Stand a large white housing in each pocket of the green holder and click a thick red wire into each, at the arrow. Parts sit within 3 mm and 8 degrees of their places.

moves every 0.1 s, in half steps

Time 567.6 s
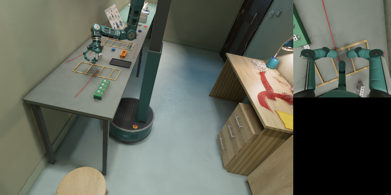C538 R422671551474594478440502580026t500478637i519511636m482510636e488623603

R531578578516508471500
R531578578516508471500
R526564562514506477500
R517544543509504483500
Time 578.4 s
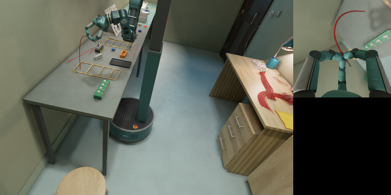C538 R433611512449579466585552494003t500492636i512507636m493504636e488619578

hold
R504494500517496509500
R508486501533492518500
R510484501537490522500
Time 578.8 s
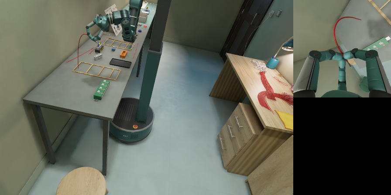C538 R434609512444579477581559505003t500492636i512507636m493504636e489618575

R510488503537492522500
R510488505539494521500
R510490507539494521500
R509492509539496521500
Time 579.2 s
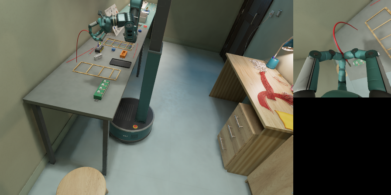C538 R436607514433574493571566525003t500492636i512507636m493504636e491617573

R507492510539496519500
R505494508531496514500
R506496506521498511500
R502498504512500507500
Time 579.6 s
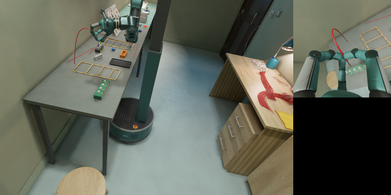C538 R437605516425565509562566543003t500492636i512507636m493504636e493617572

hold
R500500500
hold
hold
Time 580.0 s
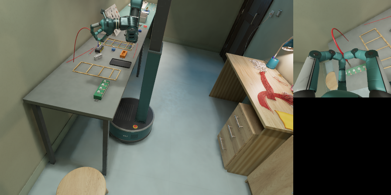C538 R437605516425565510562566543003t500492636i512507636m493504636e493617572

hold
hold
hold
R500506500
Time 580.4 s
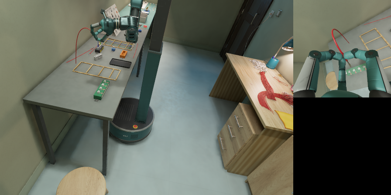C538 R437605516425565510562566543003t500492636i512507636m493504636e493617572

R500516500e500516500
R500526500e500530498
R500536500e500540498
R500546500e500542502
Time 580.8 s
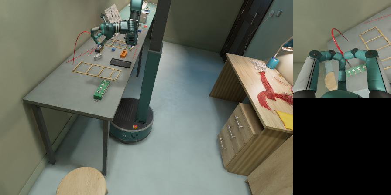C538 R437612516425565510562566543003t500492636i512507636m493504636e493623572

R500552500e500544506
R500546500e500542504
R500542500e500542502
R500540500e500542500
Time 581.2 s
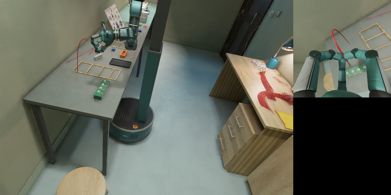C538 R437622516425565510562566543003t500492636i512507636m493504636e493632573

R500540500e500542500
R500542500e500542500
R500542500e500542502
R500542502e500542502
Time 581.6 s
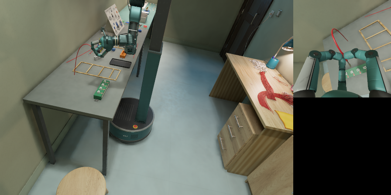C538 R437632516425565510562566543003t500492636i512507636m493504636e493641573

R500540502e500542500
R500538500e500542498
R500540500e500542498
R500542500e500542500
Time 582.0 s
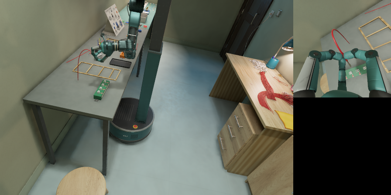C538 R437641516425565510562566543003t500492636i512507636m493504636e493650573

R500542500e500542502
R500538500e500540500
R500534500e500540498
R500526500e500538494
